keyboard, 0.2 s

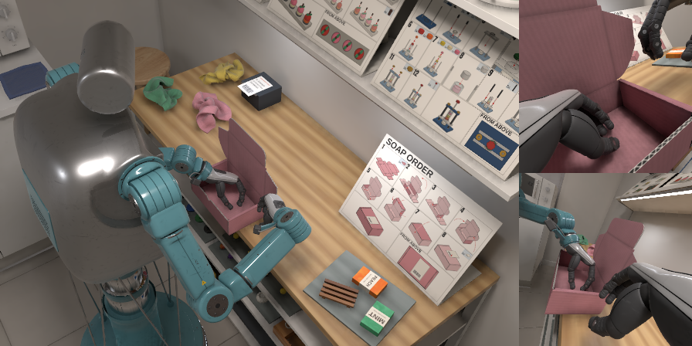R 35 1259 1044, -33 91 26, -1 -28 96, 34, tips 15 22 124, 21 71 125, 4 71 125. L -50 1347 1169, 28 88 -39, -90 10 -42, 15, tips 16 -32 124, 21 -62 125, 4 -63 127. Base. Camera 2170, 2 72 70, 100 -2 0

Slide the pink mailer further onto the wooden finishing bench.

R> d6 r2 s7 e3 j7 L> d25 w12 x9 thumb 0 -2 0 index 0 3 0 middle 0 4 0
